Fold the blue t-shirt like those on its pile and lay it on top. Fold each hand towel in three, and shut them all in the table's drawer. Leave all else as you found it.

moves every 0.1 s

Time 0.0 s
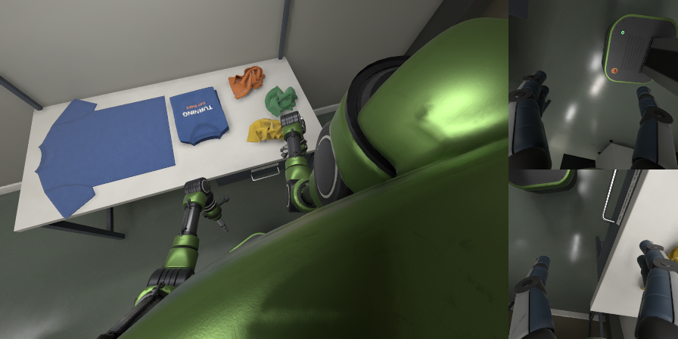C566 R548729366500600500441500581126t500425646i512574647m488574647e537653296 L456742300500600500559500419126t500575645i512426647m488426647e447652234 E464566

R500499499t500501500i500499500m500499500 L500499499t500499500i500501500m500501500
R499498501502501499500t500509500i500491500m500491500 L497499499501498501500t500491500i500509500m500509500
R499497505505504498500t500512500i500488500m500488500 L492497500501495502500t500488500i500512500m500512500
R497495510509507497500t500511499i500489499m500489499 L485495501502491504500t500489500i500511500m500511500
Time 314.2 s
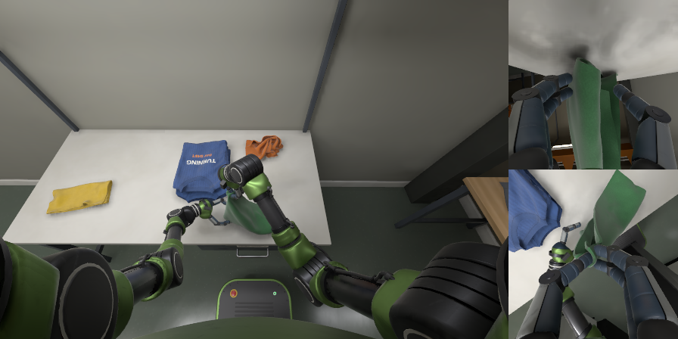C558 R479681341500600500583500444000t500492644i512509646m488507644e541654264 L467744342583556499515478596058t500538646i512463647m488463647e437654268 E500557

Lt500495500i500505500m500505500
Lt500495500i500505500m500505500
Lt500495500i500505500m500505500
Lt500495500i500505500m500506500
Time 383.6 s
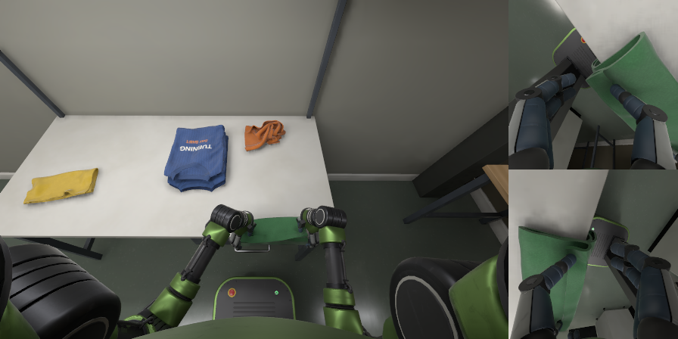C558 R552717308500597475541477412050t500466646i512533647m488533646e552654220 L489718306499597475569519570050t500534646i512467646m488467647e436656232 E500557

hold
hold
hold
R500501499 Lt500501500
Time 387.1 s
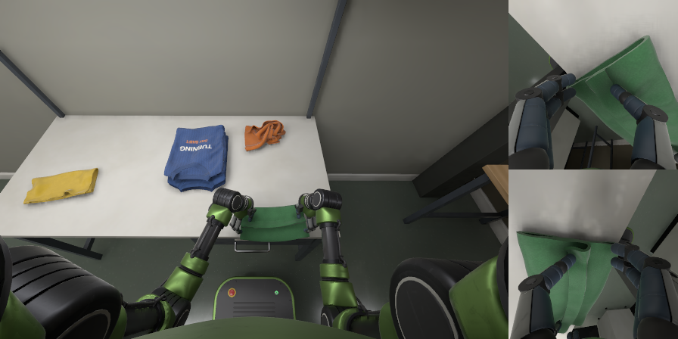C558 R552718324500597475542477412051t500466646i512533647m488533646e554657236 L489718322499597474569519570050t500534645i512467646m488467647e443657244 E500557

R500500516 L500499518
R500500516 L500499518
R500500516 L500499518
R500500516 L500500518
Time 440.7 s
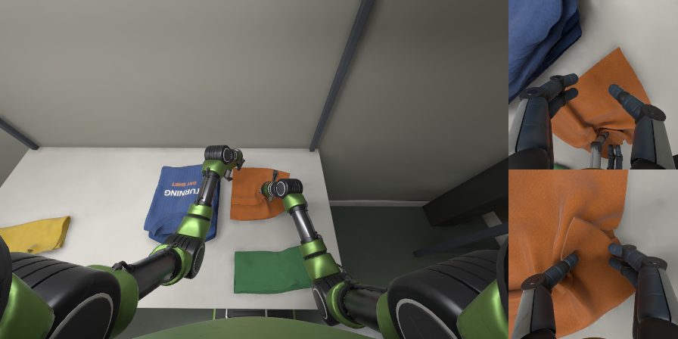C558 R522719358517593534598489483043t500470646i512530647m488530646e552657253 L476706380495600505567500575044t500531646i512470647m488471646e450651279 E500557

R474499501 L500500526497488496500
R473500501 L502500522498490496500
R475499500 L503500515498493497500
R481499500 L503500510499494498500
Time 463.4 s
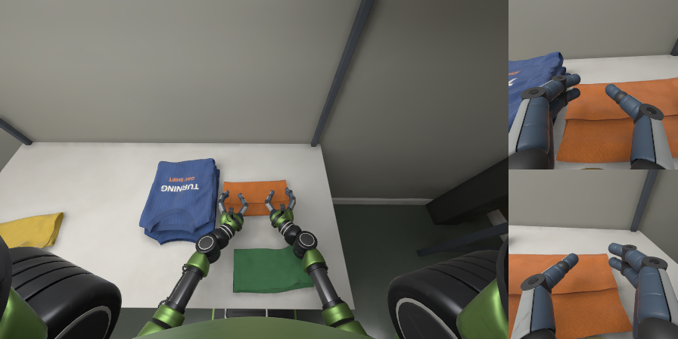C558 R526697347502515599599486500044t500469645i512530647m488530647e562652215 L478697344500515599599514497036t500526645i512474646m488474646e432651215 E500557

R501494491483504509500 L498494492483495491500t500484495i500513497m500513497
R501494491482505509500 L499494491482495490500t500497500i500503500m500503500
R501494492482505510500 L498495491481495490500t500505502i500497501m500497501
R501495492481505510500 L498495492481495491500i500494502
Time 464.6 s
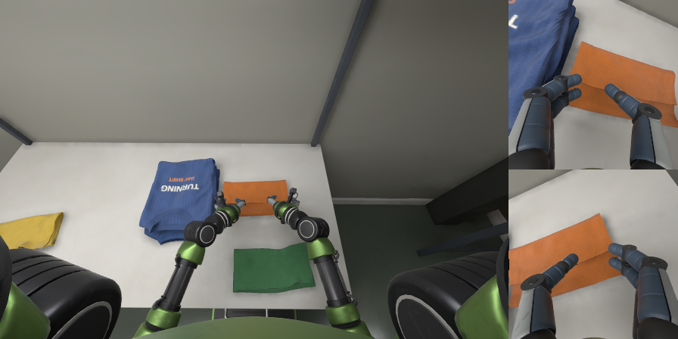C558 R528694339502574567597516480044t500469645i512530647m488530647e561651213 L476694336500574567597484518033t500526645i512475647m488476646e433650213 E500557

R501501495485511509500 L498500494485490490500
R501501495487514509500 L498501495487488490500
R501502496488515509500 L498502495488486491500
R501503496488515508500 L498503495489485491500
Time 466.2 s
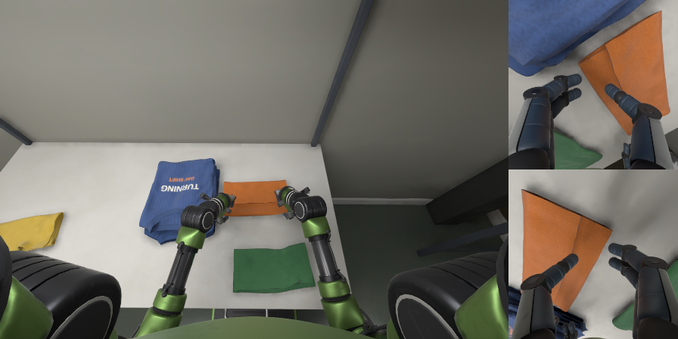C558 R529700334495599515550515415044t500469645i512530647m488530647e558655226 L472700329510598520554478581033t500526645i512475647m488476646e437653220 E500557

R502510499495506503500 L498510498496494496500
R502516499 L498516499
R502520499 L498520499
R501520499 L499520499
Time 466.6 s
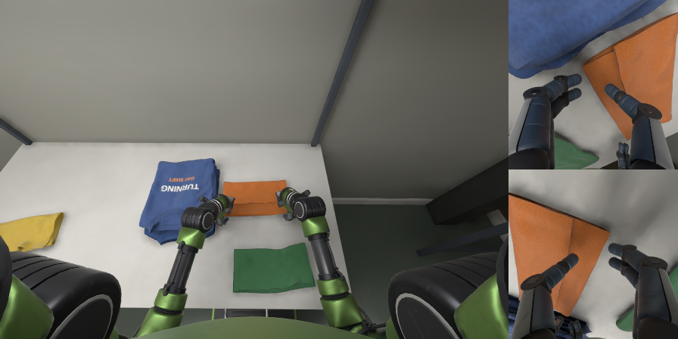C558 R530706334493599511547513413044t500469645i512530647m488530647e558655227 L472705329511598518550479584033t500526645i512475647m488475646e438653220 E500557

R500518499 L500518499
R500515499 L500514499
R500510499 L500511499
R500507499 L500507499
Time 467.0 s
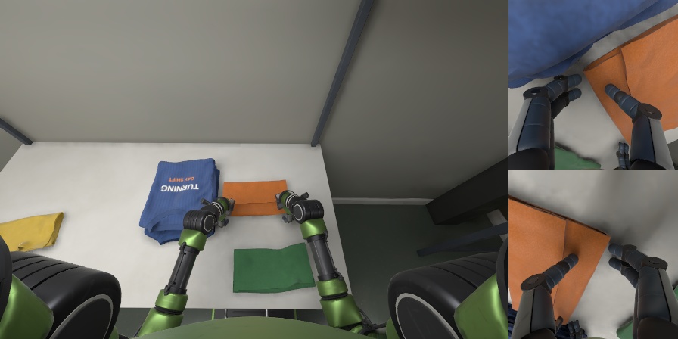C558 R530711333493599511547513413044t500469645i512530647m488530647e558655227 L472710329511598518550479584033t500526645i512475647m488476646e438653220 E500557

hold
hold
hold
R500500499499500500500t500504500i500495500m500496500 L501500499497500502500t500496500i500504500m500503500
R500501498497500499500t500505500m500495500 L501501499495500503500t500495500i500505500m500504500
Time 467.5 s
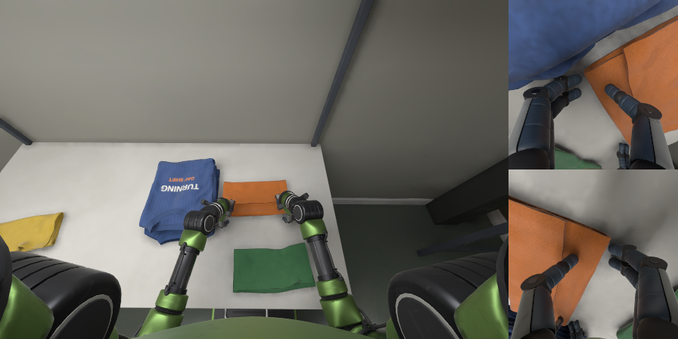C558 R530711333493599511547513413042t500470645i512529647m488530647e558655227 L472711329511598517550480584032t500525645i512476647m488476646e438654220 E500557

Rt500505500i500495500m500495500 Lt500495500i500505500m500504500
R500500498499500499500t500505500i500495500m500495500 L500501498t500495500i500505500m500504500
R500500497501500500500t500505500i500495500m500495500 L500500498500500500500t500495500i500505500m500504500
R500500496t500505500i500495500m500495500 L500500497502500499500t500495500i500505500m500504500
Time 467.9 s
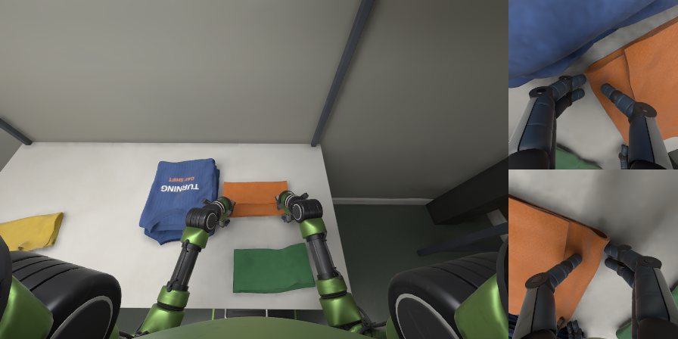C558 R530712333494599510547511412030t500476645i512523647m488523647e558655227 L472712328509599514550484585020t500519646i512482647m488481646e438654222 E500557

R500500496501500501500t500505500i500495500m500495500 L500500497t500495500i500505500m500504500
R500500496502500501500t500505500i500495500m500495500 L500500497502500499500t500494500i500505500m500504500
R500500496502500501500t500505500i500495500m500495500 L500500497502500499500t500494500i500505500m500504500
R500500496502500501500t500505500i500495500m500495500 L500500497503500499500t500494499i500505500m500504500
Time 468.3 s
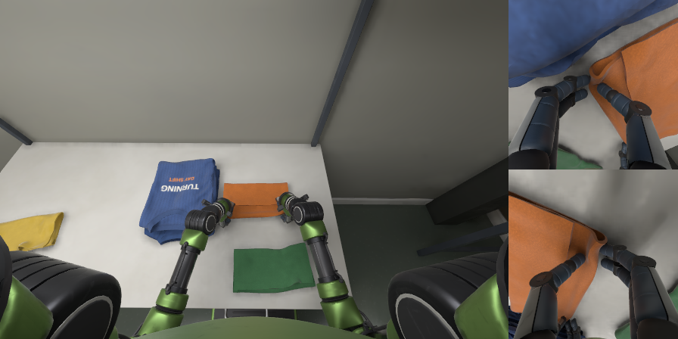C558 R530712332493599512547513413020t500480646i512517647m488517647e558655225 L472711328510598516550481584010t500514646i512488647m488486646e438653220 E500557

R500500497502500501500t500506500i500494500m500495500 L500501497503500499500t500494499i500505500m500504500
R500501497503500502500t500506500i500494500m500495500 L500501498502500499500t500494500i500506500m500504501
R500501496504500502500t500506500i500494500m500495500 L499501498501500499500t500494500i500506500m500504501
R501501496504500502500t500507499i500494499m500495500 Lt500499499i500507499m500505500
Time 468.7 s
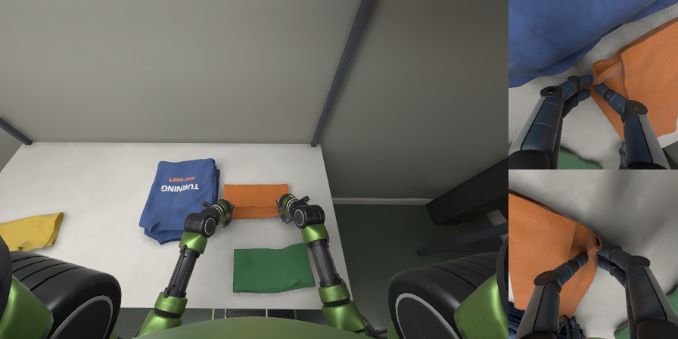C558 R530712331491599515547517413010t500484647i512511647m488513647e558654223 L472712328511598519550478584003t500510647i512492648m488490647e437653219 E500557

R501501496503500502500t500502499i500493500m500494500 Li500508499m500507500
R500501497503500501500m500494500 Lm500507499
Ri500493499m500493499 L500500500m500507499
R500500499501500500500i500493499m500493499 Lt500491497i500507497m500506497
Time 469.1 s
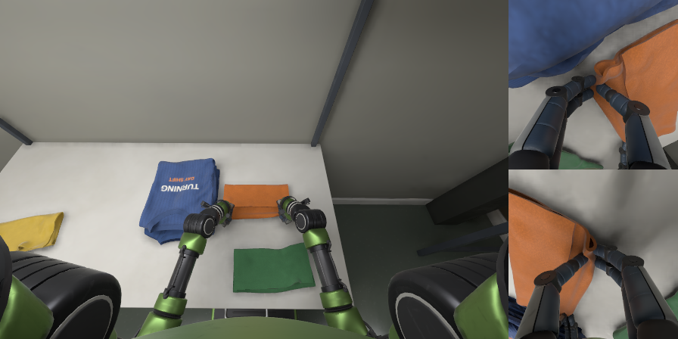C558 R530712330490598518546521414006t500484646i512506648m488508648e559654221 L472712327512598519550478584001t500513646i512496648m488495648e438653219 E500557

R500500500m500493499 Lt500480491i500515492m500513493
Rt500509497i500494497m500494497 Lt500471484i500522487m500520488
Rt500520491i500486492m500486492 Lt500471482i500525485m500519488
Rt500529484i500479487m500479488 Lm500516491
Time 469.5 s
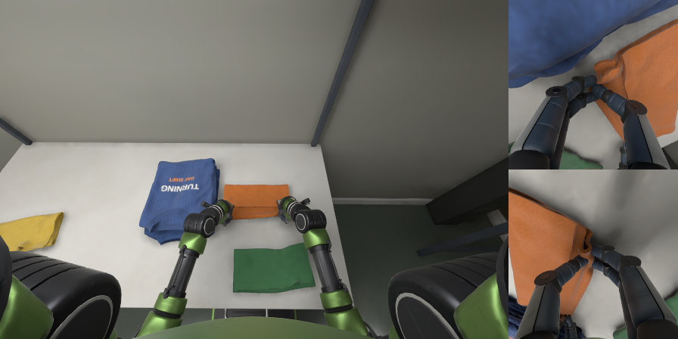C558 R530712330490598518546521414000t500487645i512502646m488503646e559654220 L472712327512598519550478584000t500506644i512497647m488503643e438653219 E500557

Rt500530482i500477486m500478487
Rt500529483i500478487 L500500499t500476485m500514492
Rt500529484
hold
R501498500 L500498500
R501494500500499499500 L500494501500500501500
R501488501500499498500 L500488502500501503500
R501482502500498497500 L501483503500501504500
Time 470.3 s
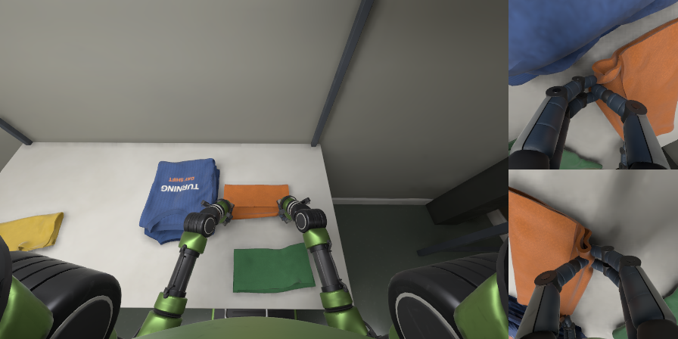C558 R530710331490598518547521414000t500487645i512502646m488503646e559654220 L472710328511598519550478584000t500506644i512497647m488503643e437653219 E500557

R501478503500498496500 L501479504499502505500
R501477503500498495500 L502476505499502505500
R501476503500498495500 L502475505499502505500
R501476503499497495500 L502476505499502505500
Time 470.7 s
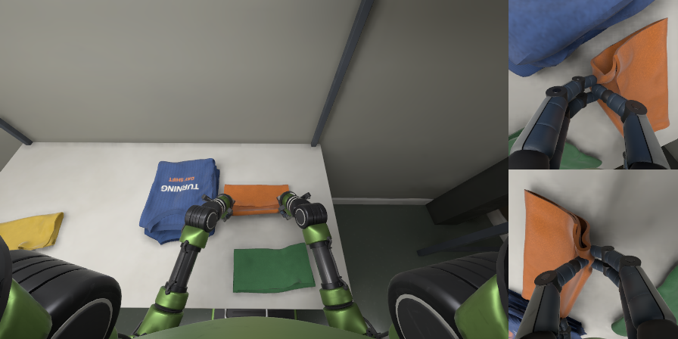C558 R530703332495598518550518415000t500487645i512502646m488503646e559654222 L473703329506598518553482583000t500506644i512497647m488503643e437654222 E500557

R502478502499497495500 L501478504499501505500
R501481501 L501482503500501504500
R501487501500499497500 L501487502500501503500
L500493500
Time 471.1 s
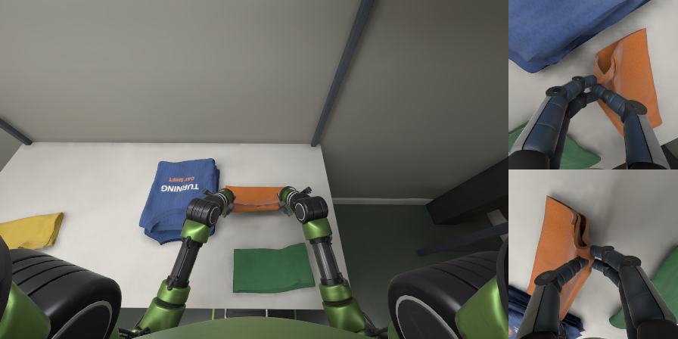C558 R531696332499599517553515417000t500487645i512502646m488503646e559655224 L473696331501598517555485582000t500506644i512497647m488503643e437655225 E500557

hold
Li500524486
R500499499
hold
R501498499 L500499500
R501494502 L500495502
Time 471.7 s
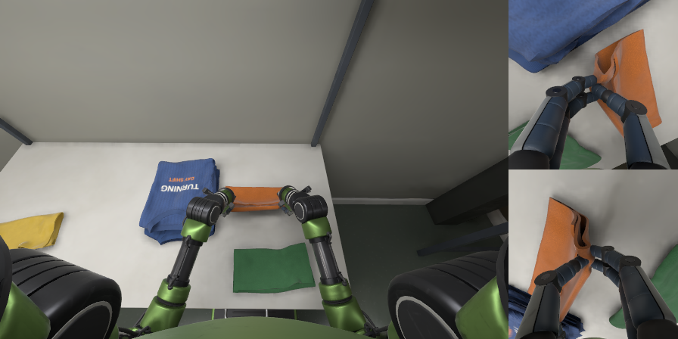C558 R531696333500599517553515417000t500487645i512502646m488503646e559655225 L473696331501599517556485582000t500506644i512497647m488503643e437655225 E500557

R502489505501499500500 L500489506
R502482510 L501482511501501500500
R503477513501498500500 L502476515501502501500
R503473516501498499500 L502473518502502501500
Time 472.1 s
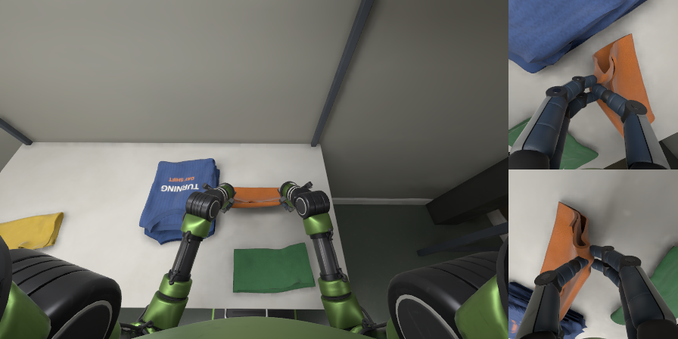C558 R531691335500598518554515417000t500487645i512502646m488503646e558656228 L473691334501598518556485581000t500506644i512497647m488503643e439656229 E500557

R504471518502497499500 L503471519502502501500
R504472518 L503472520502502500500
R505472519502498500500 L504472520501503500500
R505472519502498500500 L504473521501502500500
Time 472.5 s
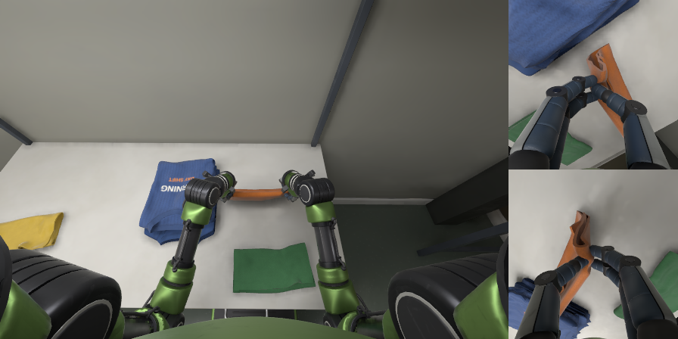C558 R533681342500598520556516419000t500487645i512502646m488503646e556657235 L475681341501598520559484579000t500506643i512497647m488503643e441657237 E500557

R505473520502498500500 L504473521502502501500
R505474520502498499500 L504474521502502501500
R506474520502498499500 L505474522502502501500
R506475521502498499500 L505474523502501500500
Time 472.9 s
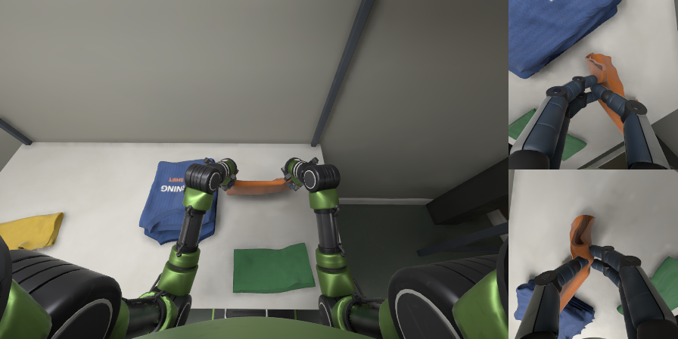C558 R535673349500598522558518421000t500487645i512502646m488503646e554657245 L476673348500598521561483578000t500506644i512497647m488503643e444657247 E500557

R506475521502499500500 L506475523503501500500
R506476522502499500500 L506476523503501500500
R507477522502499500500 L506477523
R506480519502499499500 L505480520502501500500
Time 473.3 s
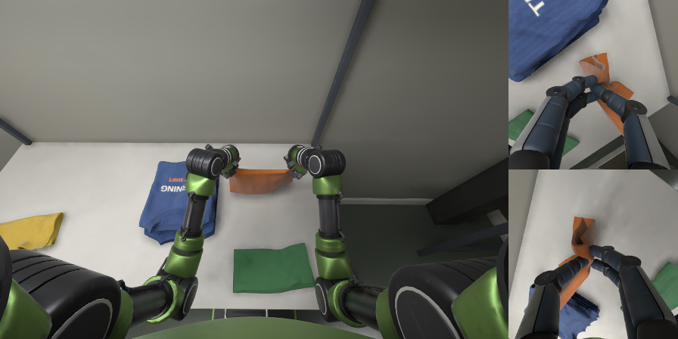C558 R537665356500597524560519422000t500487645i512502646m488503646e553657254 L478665357500597524562481576000t500506644i512497647m488503643e447656257 E500557

R505484514502499499500 L504484516502501500500
R503490508
hold
L500498500
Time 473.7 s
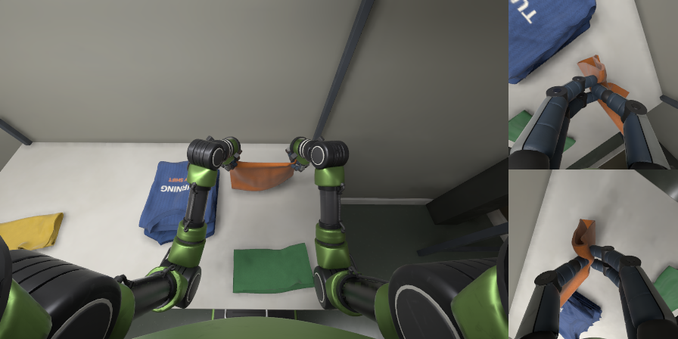C558 R538661360500597525560520423000t500487645i512502646m488503646e553656259 L479661361501597526562480576000t500506644i512497647m488503643e448656262 E500557

hold
hold
hold
hold
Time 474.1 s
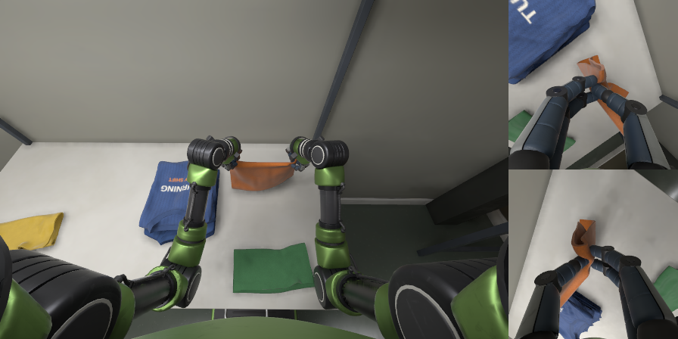C558 R538661360500597526560520423000t500487645i512502646m488503646e553656260 L479661361501597526562479575000t500506644i512497647m488503643e448656262 E500557

hold
hold
hold
hold
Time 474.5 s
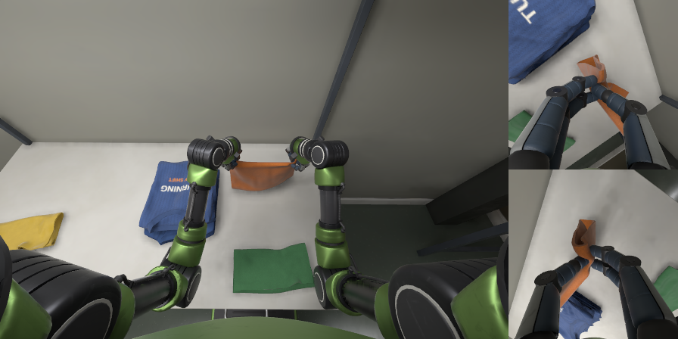C558 R538661360500597526560520423000t500487645i512502646m488503646e553656259 L479661361501597526562479575000t500506644i512497647m488503643e448656262 E500557

hold
hold
hold
hold
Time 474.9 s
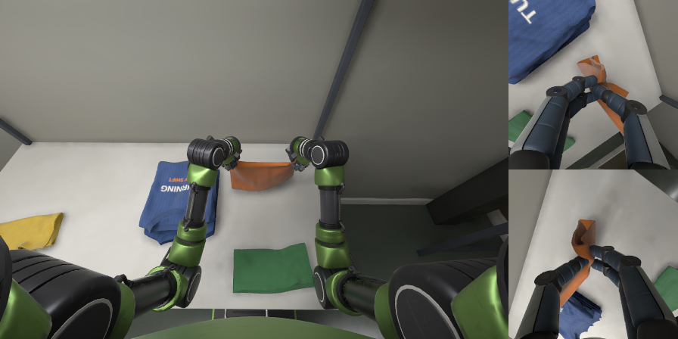C558 R538661360500597526560520423000t500487645i512502646m488503646e553656259 L479661361501597526562479575000t500506644i512497647m488503643e448656262 E500557

hold
hold
hold
hold
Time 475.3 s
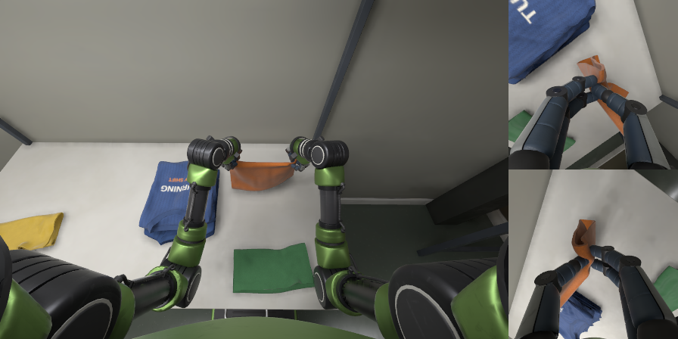C558 R538661360500597526560520423000t500487645i512502646m488503646e553656259 L479661361501597526562479575000t500506644i512497647m488503643e448656262 E500557

hold
hold
hold
hold
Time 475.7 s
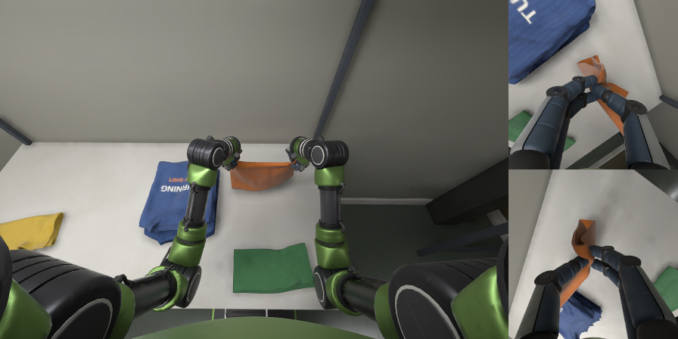C558 R538661360500597526560520423000t500487645i512502646m488503646e553656259 L479661361501597526562479575000t500506644i512497647m488503643e448656262 E500557

hold
hold
R500494502 L500494502
R500489506 L500489506
